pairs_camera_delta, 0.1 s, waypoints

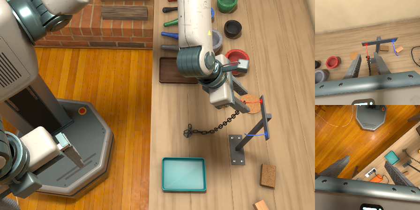R -214 150 557, -2 42 91, 79 -55 27, 128. L 249 -12 837, 63 34 70, -2 91 -42, 46. Camera 1862, 1 -42 -91

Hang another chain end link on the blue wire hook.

R: position x=+0 y=+0 z=+0 rotation rx=+0.0 ry=+0.1 rz=+0.0 | L: position x=-4 y=-2 z=-5 rotation rx=-0.3 ry=+0.0 rz=-0.6
